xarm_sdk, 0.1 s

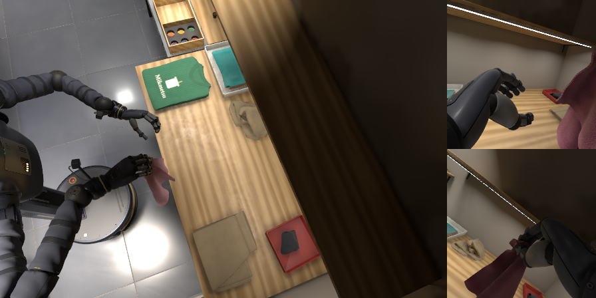R 531 -187 1251, 65 14 -74, 73 15 67, 0, tips 18 50 120, 21 62 127, 4 55 125, -13 50 122, -27 53 110. L 568 -15 1081, 27 -83 -49, -89 -3 -45, 45, tips 15 -17 125, 21 -77 125, 4 -77 125, -13 -78 122, -28 -80 109. Base. Camera 632 -485 2136, 18 27 -95, 93 -37 7
right.set_servo_cartesian([530.6, -187.3, 1251.0, 138.1, -0.2, 101.9])
right.set_gripper_position(0)
right.move_thumb(18.3, 49.9, 120.1)
right.move_index(21.1, 61.6, 126.7)
right.move_middle(4.1, 55.1, 125.2)
right.move_ring(-12.8, 50.1, 121.7)
right.move_little(-27.3, 52.6, 109.6)
left.set_servo_cartesian([568.4, -15.1, 1081.4, -137.2, -48.5, -123.0])
left.set_gripper_position(402)
left.move_thumb(15.2, -16.6, 124.7)
left.move_index(20.9, -77.0, 125.2)
left.move_middle(4.3, -77.0, 125.3)
left.move_ring(-12.9, -78.2, 121.6)
left.move_little(-27.7, -79.8, 109.3)
base.move(0.0, 0.0, 0.0)

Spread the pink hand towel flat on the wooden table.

right.set_servo_cartesian([530.5, -187.3, 1251.2, 138.1, -0.2, 101.9])
right.move_thumb(21.3, 77.9, 102.0)
right.move_index(19.4, 34.4, 115.1)
right.move_middle(4.6, 44.0, 119.9)
right.move_ring(-12.8, 50.0, 121.7)
left.set_servo_cartesian([569.1, -47.9, 1081.8, -136.7, -57.2, -124.9])
left.set_gripper_position(404)
left.move_thumb(15.3, -16.3, 124.7)
left.move_index(20.9, -77.1, 125.2)
left.move_middle(4.3, -76.5, 125.3)
left.move_ring(-12.9, -78.1, 121.5)
left.move_little(-27.7, -79.6, 109.4)
